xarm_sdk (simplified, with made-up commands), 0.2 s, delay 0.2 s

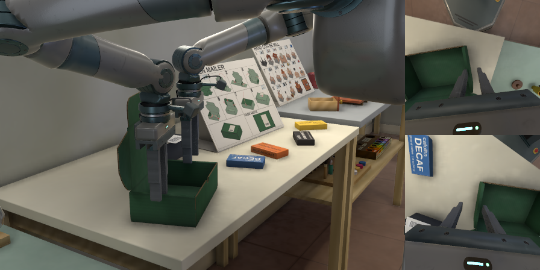R 597 -40 865, 0 0 -100, -53 84 1, 60. L 454 189 865, 1 -1 -100, -53 85 -1, 30. Base. Camera -336 817 1278, 69 -67 -27, -70 -72 -2
right.set_servo_cartesian([597.0, -39.8, 864.6, 179.7, 0.0, -147.7])
right.set_gripper_position(398)
left.set_servo_cartesian([454.4, 189.3, 864.9, -179.3, 0.0, -148.1])
left.set_gripper_position(201)
base.move(0.0, 0.0, 0.0)

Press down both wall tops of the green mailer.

right.set_servo_cartesian([595.4, -53.4, 924.0, 181.6, -0.6, -141.2])
right.set_gripper_position(459)
left.set_servo_cartesian([434.0, 194.7, 909.0, -180.0, -0.1, -148.1])
left.set_gripper_position(202)
base.move(0.4, 0.1, 0.0)
